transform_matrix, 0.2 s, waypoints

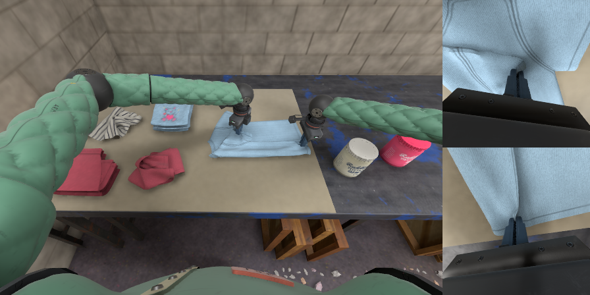R 691 -371 842, 0 0 -100, 100 5 0, 3. L 764 -86 841, 0 0 -100, 82 -58 0, 3. Base. Head 0 52. Camera 140 -5 1518, 61 0 -79, 0 -100 0
right matrix: -0.046 0.999 0.002 0.691 0.999 0.046 -0.001 -0.371 -0.001 0.002 -1.000 0.842; gripper: 0.003
left matrix: 0.579 0.815 0.002 0.764 0.815 -0.579 0.002 -0.086 0.003 0.000 -1.000 0.841; gripper: 0.003
base: 0.000 0.000 0.000
head: -0.001 0.899

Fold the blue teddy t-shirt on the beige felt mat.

right matrix: -0.046 0.999 0.001 0.686 0.999 0.046 0.000 -0.371 0.000 0.001 -1.000 0.840; gripper: 0.006
left matrix: 0.579 0.815 0.003 0.760 0.815 -0.579 0.002 -0.083 0.003 0.001 -1.000 0.840; gripper: 0.006
